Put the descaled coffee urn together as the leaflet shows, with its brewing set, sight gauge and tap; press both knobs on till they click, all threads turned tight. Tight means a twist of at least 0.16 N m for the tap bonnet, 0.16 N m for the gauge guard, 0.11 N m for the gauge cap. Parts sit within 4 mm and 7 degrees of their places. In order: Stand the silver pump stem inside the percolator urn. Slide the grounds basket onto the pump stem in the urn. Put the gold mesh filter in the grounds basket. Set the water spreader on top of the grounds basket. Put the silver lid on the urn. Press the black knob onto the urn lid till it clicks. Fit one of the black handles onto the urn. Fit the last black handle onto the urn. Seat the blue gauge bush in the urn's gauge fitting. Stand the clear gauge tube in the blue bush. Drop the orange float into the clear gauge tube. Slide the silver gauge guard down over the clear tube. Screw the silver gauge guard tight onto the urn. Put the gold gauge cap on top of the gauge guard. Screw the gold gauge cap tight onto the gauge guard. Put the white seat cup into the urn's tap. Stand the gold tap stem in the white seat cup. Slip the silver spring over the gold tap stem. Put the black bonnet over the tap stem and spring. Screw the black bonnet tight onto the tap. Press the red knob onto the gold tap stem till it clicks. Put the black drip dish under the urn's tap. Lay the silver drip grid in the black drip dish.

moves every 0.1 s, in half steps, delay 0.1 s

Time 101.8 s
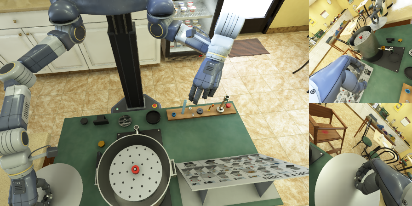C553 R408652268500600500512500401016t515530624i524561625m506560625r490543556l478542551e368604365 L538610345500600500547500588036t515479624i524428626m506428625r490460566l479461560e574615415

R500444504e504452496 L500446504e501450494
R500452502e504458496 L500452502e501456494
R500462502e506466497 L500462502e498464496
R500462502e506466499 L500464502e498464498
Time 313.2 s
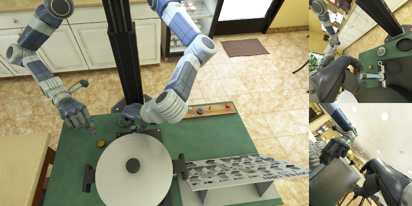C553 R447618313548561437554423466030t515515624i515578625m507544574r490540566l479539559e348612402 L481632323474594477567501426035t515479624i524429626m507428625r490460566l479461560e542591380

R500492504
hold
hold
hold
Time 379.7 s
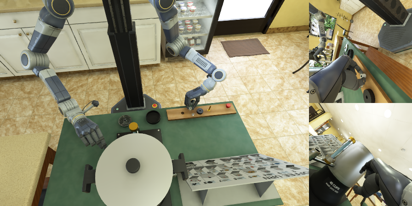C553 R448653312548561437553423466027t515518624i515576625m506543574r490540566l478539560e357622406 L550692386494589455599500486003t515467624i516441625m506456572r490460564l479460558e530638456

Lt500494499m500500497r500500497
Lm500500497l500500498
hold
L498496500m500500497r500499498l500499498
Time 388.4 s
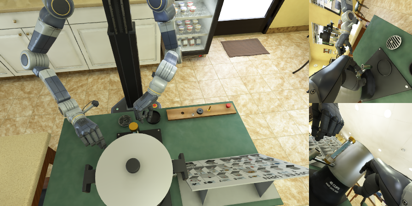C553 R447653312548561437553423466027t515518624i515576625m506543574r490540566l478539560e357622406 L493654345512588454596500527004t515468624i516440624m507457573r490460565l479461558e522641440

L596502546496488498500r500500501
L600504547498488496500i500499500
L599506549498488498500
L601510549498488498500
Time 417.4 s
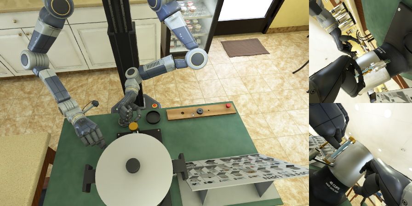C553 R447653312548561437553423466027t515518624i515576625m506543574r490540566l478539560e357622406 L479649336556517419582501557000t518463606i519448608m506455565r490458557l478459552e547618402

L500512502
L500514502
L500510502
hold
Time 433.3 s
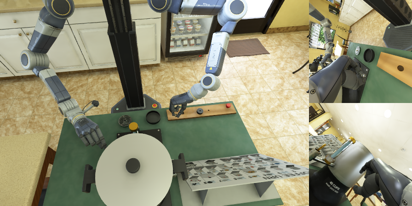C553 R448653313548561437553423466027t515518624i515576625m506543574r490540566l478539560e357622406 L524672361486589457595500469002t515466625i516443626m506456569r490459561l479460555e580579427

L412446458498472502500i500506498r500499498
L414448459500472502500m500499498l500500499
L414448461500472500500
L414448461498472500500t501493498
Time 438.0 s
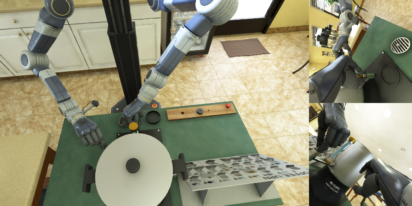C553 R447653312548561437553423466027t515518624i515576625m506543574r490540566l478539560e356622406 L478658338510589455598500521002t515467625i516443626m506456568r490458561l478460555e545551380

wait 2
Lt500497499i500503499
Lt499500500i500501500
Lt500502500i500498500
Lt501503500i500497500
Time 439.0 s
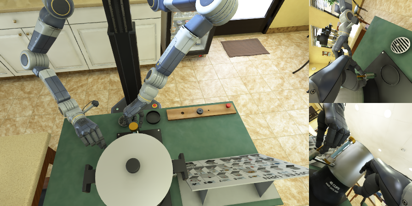C553 R447653312548561437553423466027t515518624i515576625m506543574r490540566l478539560e356622406 L478658337510589455598500521013t515474625i516435626m506456569r490458562l478460556e545551380

Lm500500502r500500502l501501503
Lt500499500m500500502r500500502
Lm500500502
Lm500500502r500500502l500500501
Lm500500502r500501501
Lm500500502
Lr500501501
L500496502
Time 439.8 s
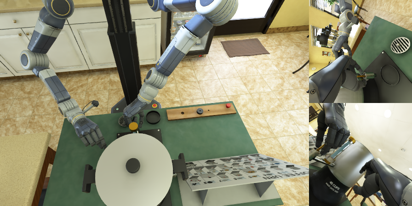C553 R447653312548561437553423466027t515518624i515576625m506543574r490540566l478539560e356622406 L478658338510589455598500521013t515473625i515433626m506457574r490459565l479461560e545551380

L500490502
L502480504
L502470504
L502472502500498500500
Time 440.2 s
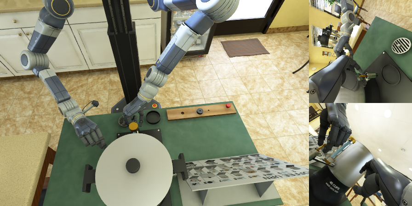C553 R447653312548561437553423466027t515518624i515576625m506543574r490540566l478539560e356622406 L479654338510589455598500521013t515473625i515433626m506457574r491460566l479461560e545547381

Le511498507
Le519518506
Le525522509
Le523522509
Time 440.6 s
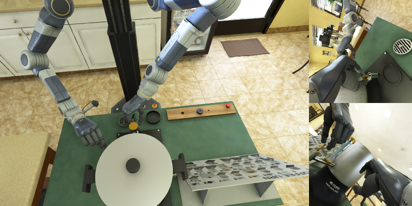C553 R447653312548561437553423466027t515518624i515576625m506543574r490540566l478539560e356622406 L479652338510589455598500522013t515473625i515433626m506457574r491460566l479461560e547547382

Le521522508
Le521522508
Le523524510
L500498502e521526510
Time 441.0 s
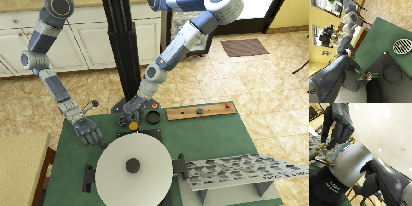C553 R447653312548561437553423466027t515518624i515576625m506543574r490540566l478539560e357622406 L479652338510589455598500522013t515473625i515433626m506457574r491460566l479461560e553553384

Le519528510
Le523528512
Le523536514
Le524538517
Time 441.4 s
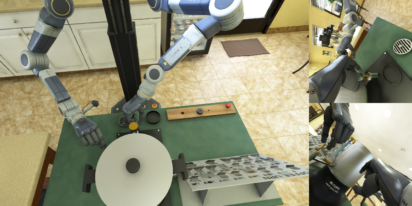C553 R447653312548561437553423466027t515518624i515576625m506543574r490540566l478539560e356622406 L479652338510589455598500522013t515473625i515433626m506457574r491460566l479461560e557558387

L502498502e524548521
L508484505500496500500t500509500i500491500e526532525
L515468510500490500500t500511500i500489500
L525464515500480500500
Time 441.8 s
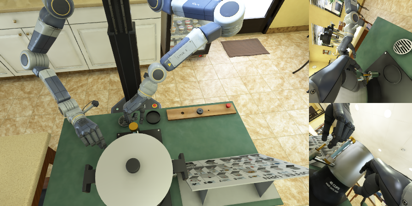C553 R447653312548561437553423466027t515518624i515576625m506543574r490540566l478539560e357622406 L480649338512589456597500525023t515480625i515426626m506456574r491460566l479461560e564567393

L534472520500472500500
L546486525500464500500
L555502530500456500500
L563516533500450500500
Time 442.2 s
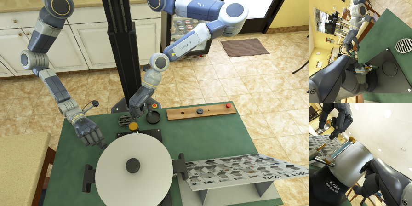C553 R447653313548561437553423466027t515518624i515576625m506543574r490540566l478539560e357622406 L489645343521589460589500546029t515484625i515422626m506456574r491460566l479461560e570572401

L565526533500446500500e516574558
L567534533502446500500
L567536533502446500500
L567536535500446498500
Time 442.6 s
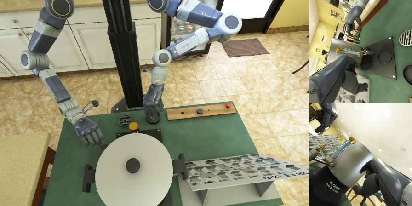C553 R448653313548561437553423466027t515518624i515576625m506543574r490540566l478539560e356622406 L504652350534590472563500577029t515484625i515422626m506456574r491460566l479461560e574589415

L567534535500446498500
L569534533500446500500e493542550
L569536533502446500500
L569536533502446500500e482546552
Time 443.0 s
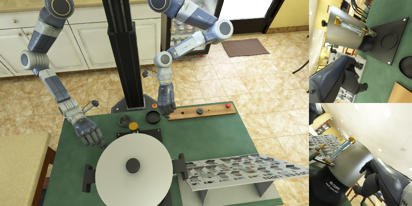C553 R447653312548561437553423466027t515518624i515576625m506543574r490540566l478539560e356622406 L521660359542590490522500598029t515484625i515422626m506456574r491460566l479461560e573603430

L569534533500446500500e480546554
L571534534500446500500
L571536534500448500500
L571534534500448498500
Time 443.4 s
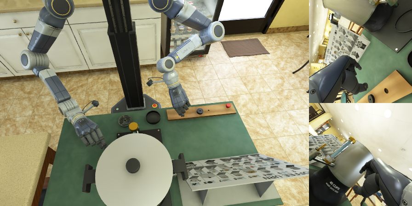C553 R448653313548561437553423466027t515518624i515576625m506543574r490540566l478539560e357622406 L537668367542590508481500598029t515484625i515422626m506456574r491460566l479461560e569611442

L571534534502446500500
L569534531500448500500
L567532531500450500500e486516517
L561530531500454500500e493508507
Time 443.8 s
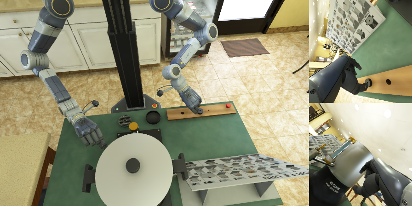C553 R448653313548561437553423466027t515518624i515576625m506543574r490540566l478539560e357622406 L552676374535591524444500583029t515484625i515422626m506456574r491460566l479461560e565616448

L556528526500458500500e489510507
L544524521500466500500e487514507
L532522518500474500500
L523518512500484500500
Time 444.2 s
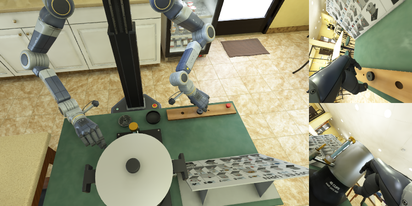C553 R448653313548561437553423466027t515518624i515576625m506543574r490540566l478539560e357622406 L562682379527591532424499565029t515484625i515422626m506456574r491460566l479461560e562618450

L513514507500490500500
L506510505
L500506502
hold
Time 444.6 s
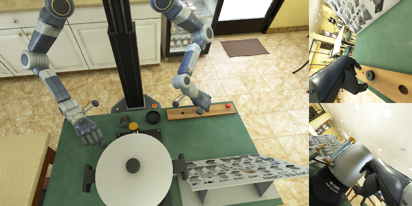C553 R448653312548561437553423466027t515518624i515576625m506543574r490540566l478539560e357622406 L564685380525591534421499562029t515484625i515422626m506456574r491460566l479461560e561619450

L500500502
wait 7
L498500502
L498510502498500498500
L500520500
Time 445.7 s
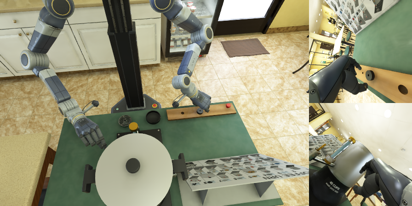C553 R448653312548561437553423466027t515518624i515576625m506543574r490540566l478539560e357622406 L564685380526591534421499562029t515484625i515422626m506456574r491460566l479461560e561619450

L500526500
L500528502
L500524502
L500518500
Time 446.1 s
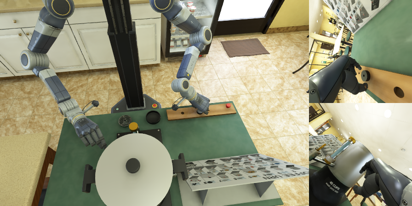C553 R448653312548561437553423466027t515518624i515576625m506543574r490540566l478539560e357622406 L564692380526591533422500562029t515484625i515422626m506456574r491460566l479461560e560621449

hold
L498502502
Lt500494500i500505500
L500498502t500493500i500506500
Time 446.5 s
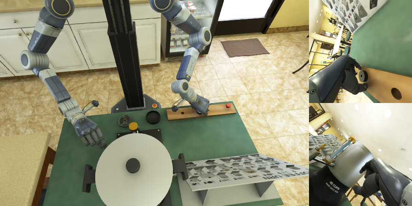C553 R448653312548561437553423466027t515518624i515576625m506543574r490540566l478539560e357622406 L564693380526591533422500562029t515484625i515422626m506456574r491460566l479461560e559621449

Li500506500
Lt501494500i500507500
Lt500495500i500507500
Lt500498499i500503499
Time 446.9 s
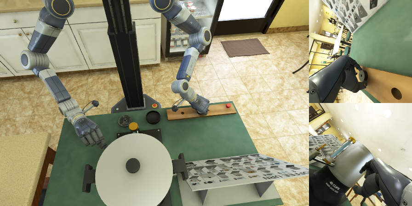C553 R448653312548561437553423466027t515518624i515576625m506543574r490540566l478539560e357622406 L564693380526591533422500562019t515477625i515429626m506456574r491460566l479461560e559621449

Lt501494498i501507498m500500499r500500499l500500499
Lt501489497i501511497m500500497r500500497l500500497
Li501510498l501500497
Lt500493499i500506499m500500497r500500497
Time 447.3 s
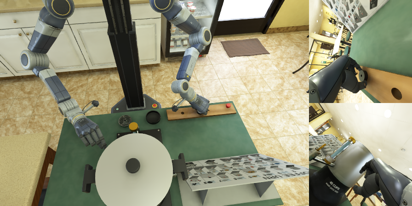C553 R448653312548561437553423466027t515518624i515576625m506543574r490540566l478539560e357622406 L564693380526591533421500562018t515476624i515431625m507456572r491460563l479461557e559621449

Lt500495499i501505499m500500497r499500497l501499498
Lm500500497l500500498
Lm500500497r500499498l500499498
hold
L498494502
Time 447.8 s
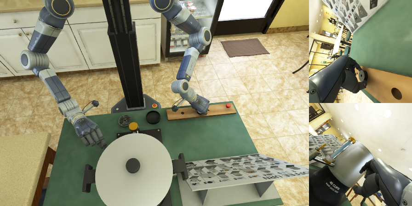C553 R448653312548561437553423466027t515518624i515576625m506543574r490540566l478539560e357622406 L564693380526591533421500562018t515476624i515430626m507456568r490460561l479460555e559621449

L494490499500502500500
L488484497500506500500
L481480494500512500500
L467474486500522500500
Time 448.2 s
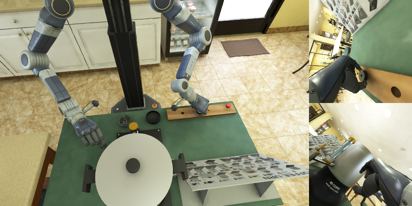C553 R448653312548561437553423466027t515518624i515576625m506543574r490540566l478539560e357622406 L563691380527591533423500564018t515476624i515430626m507456567r491459560l479460554e560621449

L454468481500530500500
L440464476500536500500
L433462471500542498500e519482472
L425460468500548500500e520478464
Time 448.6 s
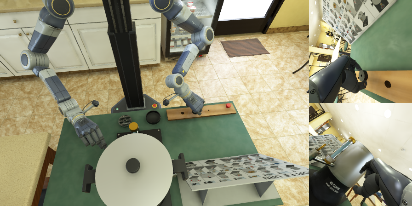C553 R448653313548561437553423466027t515518624i515576625m506543574r490540566l478539560e357622406 L552683374535591525441500581018t515476624i515430626m507456567r491459560l479460554e563617445

L421458467500552500500
L419456467500552500500
L419456465500552500500
L419456465500552500500i500506499
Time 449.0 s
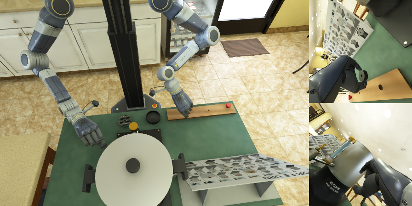C553 R448653312548561437553423466027t515518624i515576625m506543574r490540566l478539560e357622406 L534674366542590510477500597018t515476624i515430626m507456567r491459560l479460554e566613436

L421456465500554502500
L421456465500554502500
L421458465500552500500r499499499e506470440
L421458465500552500500t499495499e505466436
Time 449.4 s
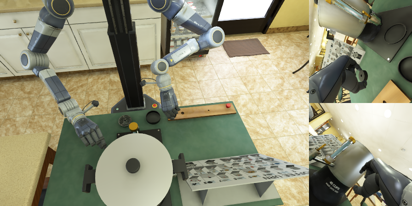C553 R448653312548561437553423466027t515518624i515576625m506543574r490540566l478539560e357622406 L517665357542590493517500598018t515476624i515430626m507456567r490459560l479460554e568608425

L421456465500552500500t499494499i501507499m500499499l500500499e503464438
L421456465498552502500t500492498i501508498r500500499e500460440
L423456466498552502500t500491498i501509498m500499498r500499498l500499498
L427458468500550500500t501490498i502510498m500500497r500499498
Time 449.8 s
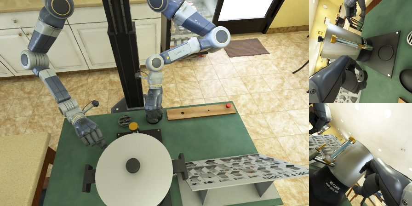C553 R448653312548561437553423466027t515518624i515576625m506543574r490540566l478539560e357622406 L499655348536590477554500584018t514476624i515431625m507455566r490458559l478459553e568599410

L431462469500548500500t501489498i502511497r500499498l500499498
L439468471500544502500i502512497m500500498
L448474476500536502500r500499499
L462482482500526502500t501488498i501511498
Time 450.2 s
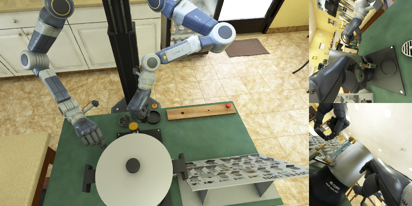C553 R447653312548561437553423466027t515518624i515576625m506543574r490540566l478539560e357622406 L486648342528590467578499563018t514476624i516431625m507455563r490457557l478458551e566591401

L473492487500520502500t501490498i500509498e491468475
L485500494500514500500t501491498i500508498r500500499e492480483
L492504497t501495499i501505499m500500501r500501500e495496491
L496506500500502502500i501505499m500500502r500501501l501501501
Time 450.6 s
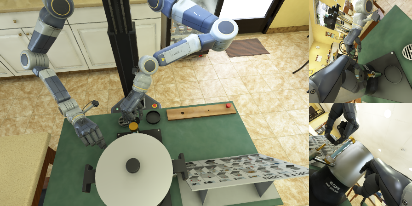C553 R447653312548561437553423466027t515518624i515576625m506543574r490540566l478539560e357622406 L479646338522590463587499549018t514476624i515431625m507455563r490457556l478458551e563585395

Lm500500503r500501502l501501502
L502502502r500501502
hold
L500500502
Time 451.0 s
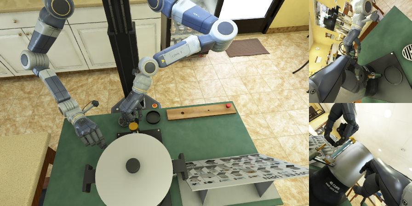C553 R447653312548561437553423466027t515518624i515576625m506543574r490540566l478539560e356622406 L479647338521591463587500549019t515476624i515430625m507455566r490458558l479459553e563585395

hold
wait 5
L502506502
L504514500
L504518500
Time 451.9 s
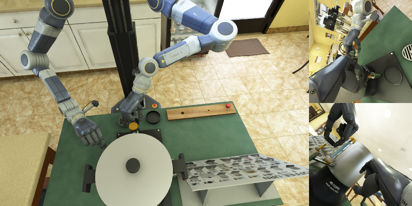C553 R447653312548561437553423466027t515518624i515576625m506543574r490540566l478539560e356622406 L479649338521591463587500549019t515476624i515430625m507455566r490459558l479459553e563587396

L502520502
L500516502
L500510500
L500508502
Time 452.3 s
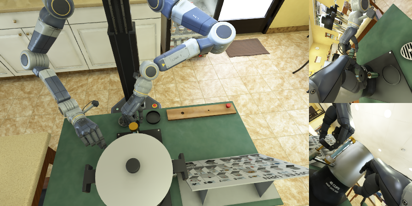C553 R447653312548561437553423466027t515518624i515576625m506543574r490540566l478539560e356622406 L479652337521591463587500549019t515476624i515430625m507455566r490459558l479459553e563589396

L500508504
hold
hold
hold
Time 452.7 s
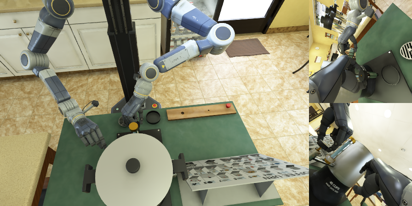C553 R447653312548561437553423466027t515518624i515576625m506543574r490540566l478539560e356622406 L479654338521591463587500549019t515476624i515430625m507455566r490459558l479459553e563590397

L500504502
L500510502t499495499m500501501r500500501l500500501
L500512502
L500510502
L500506502
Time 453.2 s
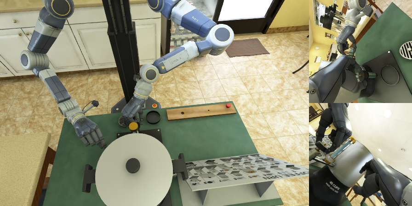C553 R447653312548561437553423466027t515518624i515576625m506543574r490540566l478539560e356622406 L479656337521591463587500549018t514476624i515430625m507456567r490459559l478459554e562592397

hold
hold
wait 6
L500502502
L498504504t501495499
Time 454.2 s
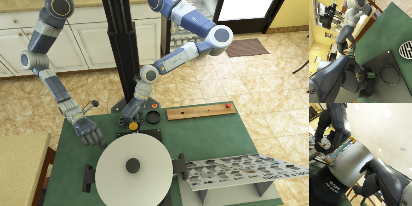C553 R447653312548561437553423466027t515518624i515576625m506543574r490540566l478539560e356622406 L479657337521591463587500549018t514476624i515430625m507456567r490459559l478459554e562592397

L498506504
L498506504
L500506502
L500506502
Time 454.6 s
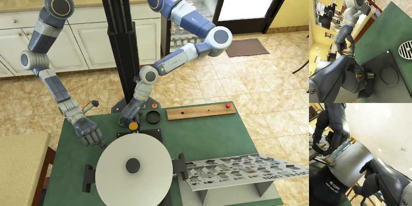C553 R447653312548561437553423466027t515518624i515576625m506543574r490540566l478539560e356622406 L478658338521591463587500549018t514476624i515430625m507456567r490459559l478459554e562593397

hold
hold
hold
L500500504500520498500
L501500506500540498500e511412473
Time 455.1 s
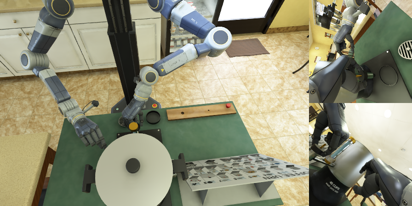C553 R448653312548561437553423466027t515518624i515576625m506543574r490540566l478539560e356622406 L478659338520591463588500547019t514477624i515430625m507456567r490459559l478459554e562591396

L503498506500548500500
L503500506502548502500
L503500506502544502500i501506499
L504494496498536500500t501494499i501507499e391344430
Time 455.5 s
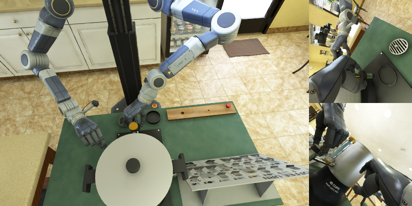C553 R448653312548561437553423466027t515518624i515576625m506543574r490540566l478539560e357622406 L479659339506591458599500513018t514476624i515430625m507456567r490459559l478459554e556561385

L503492494498532500500t502493499i501508498m500499499r500499499l500500499e410404456
L502496500502534502500t499492499i501510498m500499498r500499498e448458478
L504500502502534502500t497490498i501510498m500500497l500499498e477488490
L504500502502534500500t497488498i501510498m500500498r499499498e489502493
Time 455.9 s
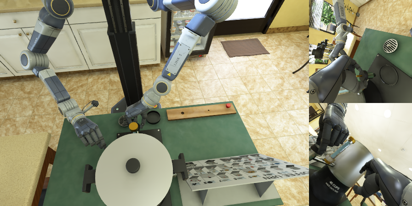C553 R447653313548561437553423466027t515518624i515576625m506543574r490540566l478539560e356622406 L479658338494590457599500487018t517476624i515431625m507455565r490458558l478459553e543548379

L502500502500542500500i501512497m500500498e493508493
L502498500500570500500m500499499r500499498l500500499e484524484
L504498498500594500500i502512497r500500499e482550478
L504500496500604498500e479576474
